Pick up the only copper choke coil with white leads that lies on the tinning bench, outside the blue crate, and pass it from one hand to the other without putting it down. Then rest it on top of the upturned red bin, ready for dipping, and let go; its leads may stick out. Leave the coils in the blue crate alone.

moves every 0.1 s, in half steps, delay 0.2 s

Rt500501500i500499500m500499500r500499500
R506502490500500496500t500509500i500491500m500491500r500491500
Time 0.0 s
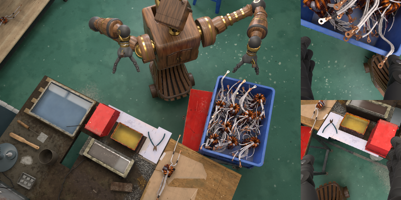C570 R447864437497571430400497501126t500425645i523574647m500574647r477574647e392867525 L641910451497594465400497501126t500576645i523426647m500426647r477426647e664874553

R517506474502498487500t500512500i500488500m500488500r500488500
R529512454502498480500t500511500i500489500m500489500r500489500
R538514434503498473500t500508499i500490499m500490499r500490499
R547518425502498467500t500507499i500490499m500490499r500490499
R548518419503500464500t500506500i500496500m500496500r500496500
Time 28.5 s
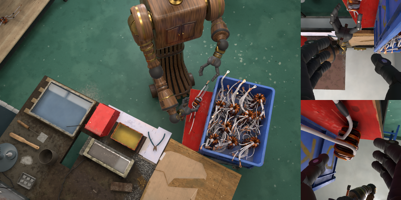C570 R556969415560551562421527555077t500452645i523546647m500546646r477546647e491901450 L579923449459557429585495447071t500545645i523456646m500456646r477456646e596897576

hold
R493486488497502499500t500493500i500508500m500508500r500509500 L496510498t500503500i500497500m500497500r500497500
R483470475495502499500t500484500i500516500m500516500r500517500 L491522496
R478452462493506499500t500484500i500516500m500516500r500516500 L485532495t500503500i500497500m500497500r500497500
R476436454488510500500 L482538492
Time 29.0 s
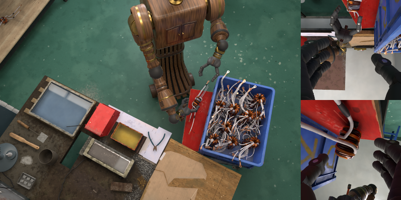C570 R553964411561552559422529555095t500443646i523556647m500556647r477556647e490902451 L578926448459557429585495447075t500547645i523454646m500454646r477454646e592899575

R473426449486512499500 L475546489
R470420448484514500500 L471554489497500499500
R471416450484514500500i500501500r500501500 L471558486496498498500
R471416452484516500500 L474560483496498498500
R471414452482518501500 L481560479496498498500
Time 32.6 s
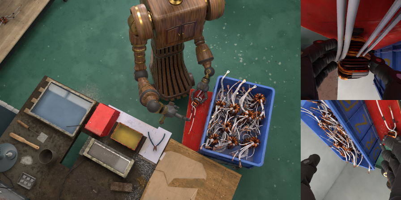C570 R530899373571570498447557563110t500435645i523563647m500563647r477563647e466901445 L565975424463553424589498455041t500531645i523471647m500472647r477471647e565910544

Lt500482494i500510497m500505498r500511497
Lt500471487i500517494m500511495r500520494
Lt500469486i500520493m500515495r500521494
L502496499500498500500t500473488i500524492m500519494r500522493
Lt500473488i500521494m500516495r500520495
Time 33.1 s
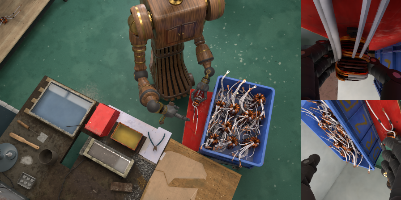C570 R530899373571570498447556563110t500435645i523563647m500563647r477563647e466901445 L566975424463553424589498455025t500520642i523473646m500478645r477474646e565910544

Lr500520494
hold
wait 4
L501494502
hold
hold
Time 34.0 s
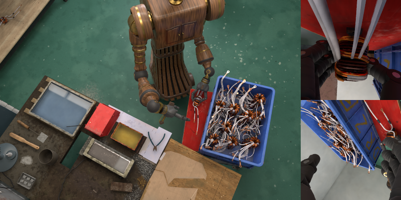C570 R530899373571570498447556563110t500435645i523563647m500563647r477563647e466901445 L566975424463553424589498455024t500520642i523473646m500478646r477474646e565910544

hold
R497498499t500503500i500499500m500499500 L502480508
R496496498497502499500t500510502i500496501m500495501r500496501 L503462514501500502500
R495494496496502498500t500504500i500498500m500498500r500499500 L495446519500502509500
R494494494498502497500t500510501i500495501m500495501r500495501 L484430521502504515500
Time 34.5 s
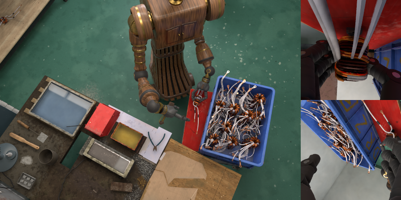C570 R530899372572570497447557563107t500438645i523562647m500562647r477563647e465901445 L566971425463553424589498455024t500520642i523473646m500478646r477474646e564910546

R493492492498504497500t500516501i500492501m500492501r500492501 L478416506501508518500
R494490490495504496500t500495499i500501499m500502499r500500499 L473408490500514521500
R493492488495502496500m500504499r500503499 L474404478503520521500
R494492485497502495500i500505499 L479404471507522521500
R496490481497504495500 L485412453512520521500
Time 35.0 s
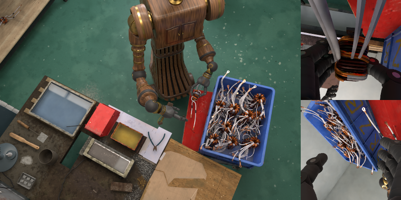C570 R529897369574567493451561562099t500443646i523559647m500559647r477559647e462901444 L560949425447547430583514446024t500520642i523474647m500478646r477474646e563909547

R501488481494504494500 L489420437516518521500
R505486481494504494500 L497432421518516520500
R510486481495502496500 L501444412516514516500
R516486484494502497500 L503450408515512514500
R517488486494502497500 L503450408514512513500
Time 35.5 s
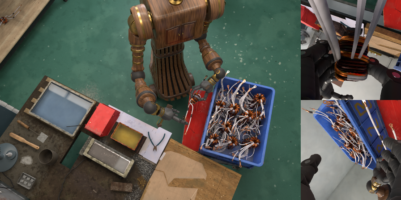C570 R529894364577563488456566561106t500437645i523562647m500561647r477561647e462899442 L557929407428545447569537438024t500520642i523474647m500478646r477474646e572913520

R516490488494502497500 L501448409512514509500
R516492491494502497500 L500446410512514509500
R515494494494502497500 L500446410514516508500
R516494496 L498446411513516506500
R514496497497500499500 L499442413509516504500
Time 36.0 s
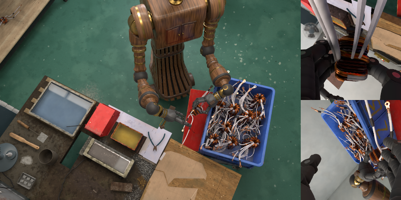C570 R535891360579559483459571558107t500437645i523562647m500561647r477561647e466899441 L557915380416543466554554435024t500520642i523474647m500478646r477474646e582905485

R512496498496498500500 L500442415506516503500
R511498499 L499446422505512501500
R510498501497500499500 L498454432502506499500
R508496502497500499500 L496466449496502498500
R505496501 L496476465
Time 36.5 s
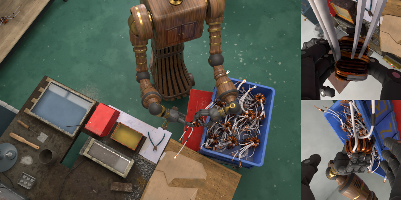C570 R538891359579559482459572556107t500437645i523562647m500561647r477561647e470899441 L556903360412542478545559432024t500520642i523474647m500478646r477474646e590882457

L497486483
R501498502
L501498502499498498500
hold
hold
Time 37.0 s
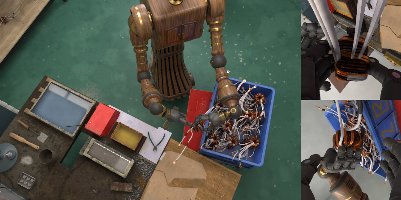C570 R539891359579559482459573555107t500437645i523562647m500561647r477561647e471899441 L555900355413543477546557432024t500520642i523474647m500478646r477474646e590877453

hold
hold
R499496503
hold
hold
R499498503
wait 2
R512506500
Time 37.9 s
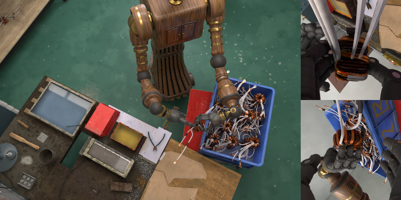C570 R539891359579559482459573555107t500437645i523562647m500561647r477561647e471899441 L555900355413543477546557432024t500520642i523474647m500478646r477474646e590877453

R522514499499498498500
R528518496
R529518495
R529518495499500498500
R530518497
R528518496499498498500
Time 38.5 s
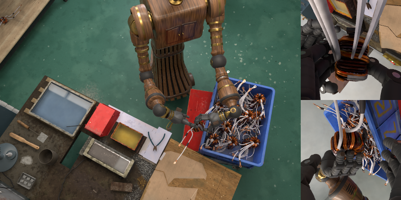C570 R545895358580558482459573555107t500437645i523562647m500561647r477561647e477899442 L556900355413543477546557432024t500520642i523474647m500478646r477474646e590877453

R528516496
R526516497
R522514499502500499500
R512508500 Lr500521493
hold
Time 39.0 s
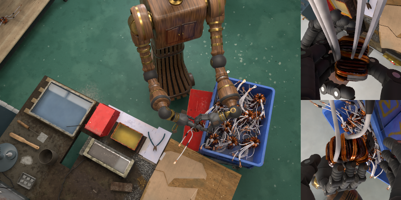C570 R553900356581557483459574554107t500437645i523562647m500561647r477561647e483899442 L555900355413543477546557432024t500520642i523474647m500478646r477474646e590877453

hold
Rt500505500i500496500m500496500r500496500
Rt500513500i500488500m500488500r500489500
Ri500488500m500488500r500489500
Ri500488500m500488500r500489500
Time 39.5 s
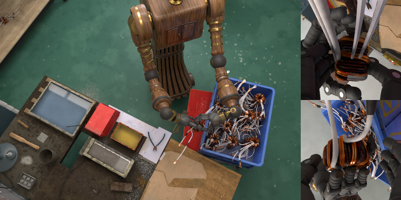C570 R554901356581557483460574554099t500441645i523557647m500557647r477557647e484899443 L555900355413543477546557432024t500520642i523474647m500478646r477474646e590877453

Rt500503500i500488500m500488500r500489500
Rt500492500i500488500m500488500r500488500
Ri500488500m500488500r500488500
Ri500488500m500488500r500488500
Ri500488500m500501500r500488500
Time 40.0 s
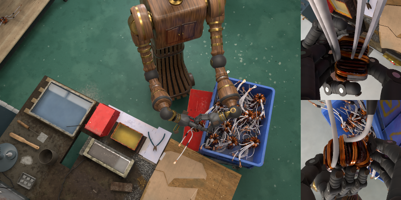C570 R554901356581557484460573554080t500441645i523538647m500538647r477538647e484899443 L555900355413543477546557432024t500520642i523474646m500478646r477474646e590877453

R500496500i500501500r500488500
Rt500512500i500499499m500498499r500499499
Rt500524499i500493498m500490498r500495498
Rt500523499m500490499
Rt500521499i500488499m500488499r500492499
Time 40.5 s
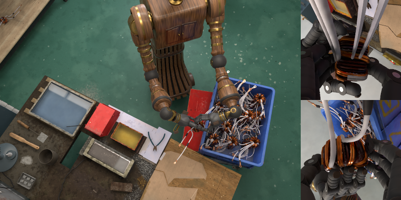C570 R554901356581557484459573555074t500446645i523536647m500537646r477533646e483899442 L556900355413543477546556432024t500520642i523474647m500478646r477474646e590877453

Ri500486498m500486499r500491499
Rt500520499m500485498r500490499
R501498502497500499500t500521499i500485497
hold
Rt500523498i500484497m500484497r500489498
Rt500524498 Lt500480492i500515496m500512496r500516495
L499498503t500493498i500505499m500504499r500506499
Rt500526498i500483497m500483497r500488498 Lt500501500i500499500m500499500r500499500
Lt500502500i500498500m500498500r500498500
Rt500528498i500482497m500482497r500487498 Lt500503500i500497500m500497500r500496500
Lt500503500i500496500m500496500r500496500
Rt500530497i500481496m500481497r500486497 Lt500515502i500488500m500486500r500488500
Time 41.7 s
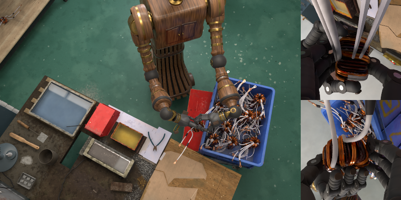C570 R554902356581557484459574554072t500448645i523536647m500538647r477532646e484899443 L556900355413543477546557431029t500523642i523472647m500476646r477472646e590877453

L499498503t500527502i500481500m500478500r500481500
Rt500532497i500480496m500480497r500485497 Lt500527501i500485500r500485500
Lt500515501
Rt500533496m500479496r500484497 Lt500505500
Rt500534495i500479495r500483496
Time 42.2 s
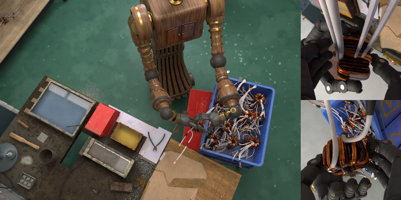C570 R554902356581557483460574554072t500448645i523536647m500538647r477532647e484899443 L555900355413543477546557432077t500549644i523455647m500455646r477454647e590877453

Li500499500r500499500
Rt500536495i500478495m500477495r500482496
hold
Rt500537494i500477495m500476495r500481495
hold
Rt500539493i500476494m500475494r500480495
hold
Rt500540493i500475494
L501496502
L506494503
L515490505
L523488508
R495494503 L529484511
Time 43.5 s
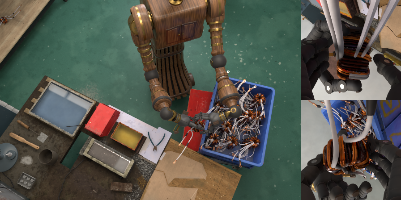C570 R554902356581556483460574554072t500448645i523536647m500538647r477533647e484899443 L556899355413543477546557432078t500549645i523453647m500453646r477453647e591877453

R479496507498494504500 L539478512
R458500515493488508500 L550474515
R435502519491482512500 L558468517
R418504526490476515500 L562464520
R408504529488474519500 L569462520
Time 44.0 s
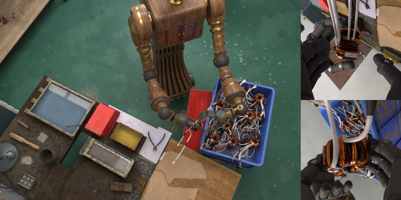C570 R548902358579560487453573549072t500448645i523536647m500538647r477533647e477899442 L568894358413543477546557432078t500549645i523453647m500453646r477453647e598878455

R405506531486472520500 L573462523
R405508531486470520500 L569464520
R404508529486470520500 L561468518
R401508529488472519500 L545476514
R400508530488472519500 L529482511
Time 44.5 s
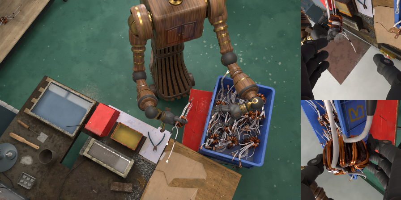C570 R522905366570572498431568525072t500448645i523536647m500538647r477533647e457899442 L587885363413543476546557432078t500549645i523453647m500453646r477453647e610875457

R400506530486470520500 L516490507
R402506530487472521500
R404504529489472520500
R403504528489472520500
R403504528490472522500
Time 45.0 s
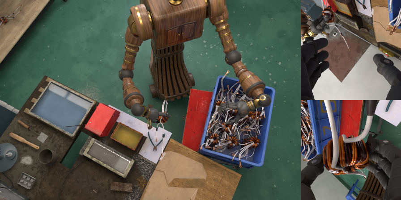C570 R495908373554584505416555496072t500448645i523536647m500538647r477532647e435894445 L592882365413543477546557432078t500549645i523453647m500453646r477453647e613874457

R406504528492472523500
R410502528494472522500
R412502527494472522500
R413502525495472524500
R413504525497472523500
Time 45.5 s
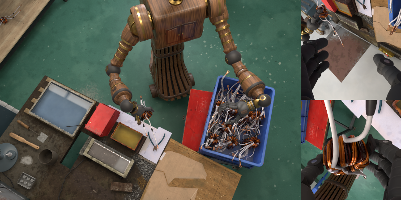C570 R468911381534594509412535468072t500448645i523536647m500538647r477532647e416885451 L592882365413543477546557432078t500549645i523453647m500453646r477453647e613874457

R416504523498472524500
R418506522498472524500
R421508520499472523500
R424512516501472522500
R424516511501472522500
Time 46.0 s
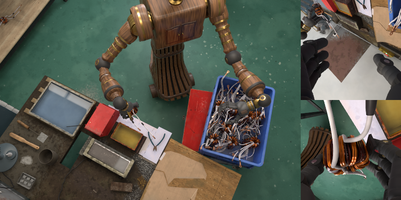C570 R444914387509599512419514443072t500448645i523536647m500538647r477532647e402874456 L592882365413543477546557432078t500549645i523453647m500453646r477453647e613874457

R423520510499472523500
R425524506499470523500
R426528503501470522500
R426532503501472522500
R426534503501470522500
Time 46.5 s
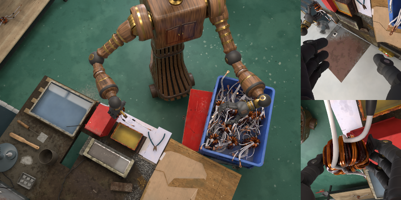C570 R422921389484598511437499423072t500448645i523536647m500538647r477532647e396869461 L592882365413543477546557432078t500549645i523453647m500453646r477453647e613874457

R429538504503470521500
R431538505505472520500
R436534504504474519500
R442528503501476518500
R457518501499482514500
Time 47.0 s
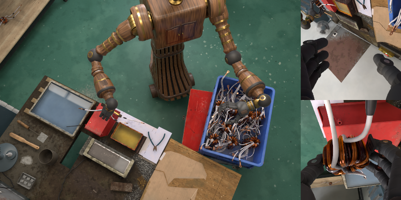C570 R401932389463592507462491408072t500448645i523536647m500538647r477532647e395869467 L592882365413543477546557432078t500549645i523453647m500453646r477453647e613874457

R474510499497488511500
R489502497 L501498502
hold
hold
R501494502
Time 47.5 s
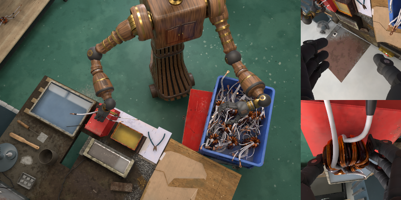C570 R392937389453588501475487404072t500448645i523536647m500538647r477532647e394869469 L592882365413543477546557432078t500549645i523453647m500453646r477453647e613874457

hold
hold
R503492501 L501500502
R504492500
hold
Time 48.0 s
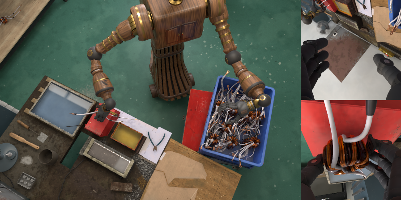C570 R392937389453588501474487404072t500448645i523536647m500538647r477532647e394869469 L592882365413543477546557432078t500549645i523453647m500453646r477453647e613874457

L502500503
R501494502
hold
R501496502
R501502502497500502500
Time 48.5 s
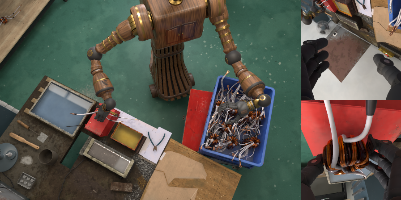C570 R392936389453588501474487404072t500448645i523536647m500538647r477532647e394869469 L592882365413543477546557432078t500549645i523453647m500453646r477453647e613874457

R501506502
R503506501497498502500
R502506499495498503500
R501506502495500503500
R501506502495500503500
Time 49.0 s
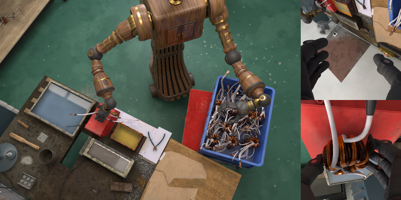C570 R392939388452587497476484404072t500448645i523536647m500538647r477532647e395871470 L592882365413543477546557432078t500549645i523453647m500453646r477453647e613874457

R503506501495498503500
R501506502
R501504502
hold
R503500501
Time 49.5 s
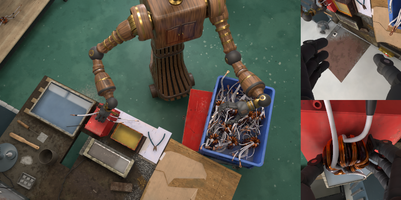C570 R392942388450586494477480405072t500448645i523536647m500538647r477532647e395873472 L592882365413543477546557432078t500549645i523453647m500453646r477453647e613874457

R503500501
R501502502
R501504502
R501506502
R500508500
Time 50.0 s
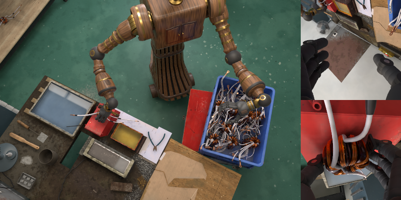C570 R392942388449586494477480405072t500448645i523536647m500538647r477532647e396874472 L593882365413543477546557432078t500549645i523453647m500453646r477453647e613874457

R500500500
hold
R498500501
hold
hold
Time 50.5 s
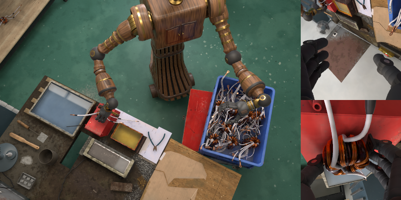C570 R392942388450586495477480405072t500448645i523536647m500538647r477532647e396874472 L592882365413543477546557432078t500549645i523453647m500453646r477453647e613874457

hold
Rt500524499i500486498m500485498r500489498
Rt500502500i500499500m500499500r500499500
Rt500499500i500501500m500501500r500501500
Rt500497500i500502500m500502500r500503500
Rt500497500i500503500m500503500r500504500
Rt500494500i500510500m500510500r500511500
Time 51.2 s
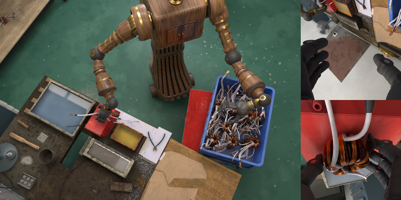C570 R392942388450586494477480405076t500446644i523538647m500540647r477533647e396874472 L592882365413543477546557432078t500549645i523453647m500453646r477453647e613874457

Rt500487499i500520499m500518499r500525499
Rt500490500i500518499m500517499
Rt500495500m500511499r500516499
Rt500503501m500504500r500506500
hold
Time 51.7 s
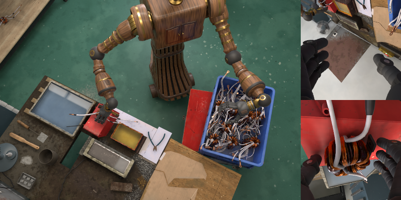C570 R392942388450586494477480405104t500435644i523556647m500557647r477556646e396874472 L592882365413543477546557432078t500549645i523453647m500453646r477453647e613874457

hold
hold
hold
R501500502
hold
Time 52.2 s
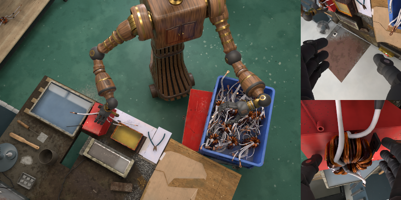C570 R392942388450586494477480405102t500439645i523559646m500559647r477560646e396874472 L592882365413543477546557432078t500549645i523453647m500453646r477453647e613874457

R501498502
R500500504
R501500506
hold
R500500504
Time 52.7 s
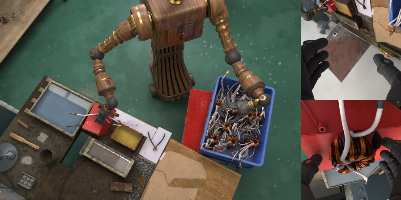C570 R392943389450586494477480405102t500439645i523559646m500559647r477560646e396873472 L592882365413543477546557432078t500549645i523453647m500453646r477453647e613874457

R501500506
R505492504
R514476504
R523462503
R527454503
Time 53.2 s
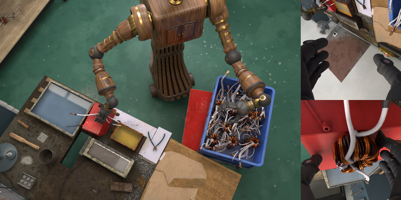C570 R393941390450586494476480405102t500439645i523559646m500559647r477559647e394871472 L592882365413543477546557432078t500549645i523453647m500453646r477453647e613874457

R527444503
R527430503
R528420505
R528416505
R523424503
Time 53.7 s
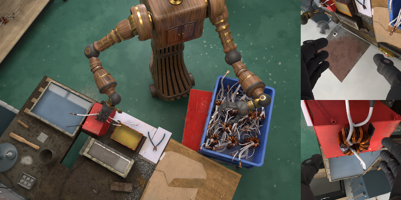C570 R402923391450586494477480405102t500439645i523559646m500559647r477559647e388856468 L592882365413543477546557432078t500549645i523453647m500453646r477453647e613874457

R515442503
R510464501
hold
hold
hold
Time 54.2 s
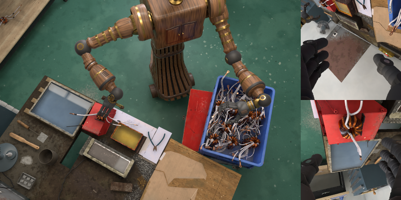C570 R406910392450586494477480405102t500439645i523559646m500559647r477559647e385836461 L593882365413543477546557432078t500549645i523453647m500453646r477453647e613874457

hold
hold
hold
R500502500
hold
hold
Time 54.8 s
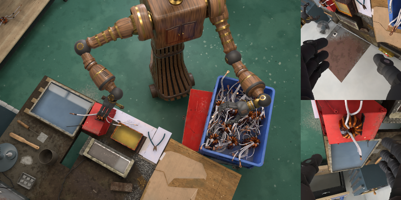C570 R406910392450586494477480405102t500439645i523559646m500559647r477559647e385838461 L593882365413543477546557432078t500549645i523453647m500453646r477453647e613874457

hold
hold
R494514497501500495500
R485532490505502488500
R478548485509502483500
R471560482510502478500
